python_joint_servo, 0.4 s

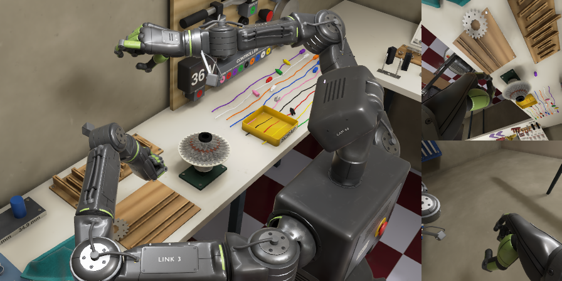R joints 129 22 -99 94 54 -27 47, 546 102 476, 71 36 -60, 23 70 68, 29, tips 16 17 107, 16 77 108, 6 44 74, -10 40 66, -21 39 60. L joints 88 48 -76 98 121 -74 142, 469 66 226, -2 -98 -20, 11 -20 97, 0, tips 33 -78 94, 29 -110 121, 5 -40 64, -10 -38 59, -22 -38 55. Torso joints 372. Base. Camera -211 768 1067, 47 -62 -63, -77 -64 5
right.servo_j([2.246, 0.382, -1.722, 1.634, 0.947, -0.466, 0.820])
right.gripper.move(0.029)
right.move_thumb(0.016, 0.017, 0.107)
right.move_index(0.016, 0.077, 0.108)
right.move_middle(0.006, 0.044, 0.074)
right.move_ring(-0.010, 0.040, 0.066)
right.move_little(-0.021, 0.039, 0.060)
left.servo_j([1.537, 0.833, -1.329, 1.708, 2.110, -1.288, 2.470])
left.gripper.move(0.000)
left.move_thumb(0.033, -0.078, 0.094)
left.move_index(0.029, -0.110, 0.121)
left.move_middle(0.005, -0.040, 0.064)
left.move_ring(-0.010, -0.038, 0.059)
left.move_little(-0.022, -0.038, 0.055)
torso.move(0.372)
base.move(0.000, 0.000, 0.000)

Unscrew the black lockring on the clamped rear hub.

right.servo_j([2.243, 0.372, -1.746, 1.638, 1.201, -0.945, 1.243])
right.move_thumb(0.016, 0.016, 0.107)
right.move_index(0.016, 0.078, 0.108)
right.move_ring(-0.010, 0.041, 0.066)
left.move_thumb(0.033, -0.078, 0.095)
left.move_middle(0.005, -0.041, 0.064)
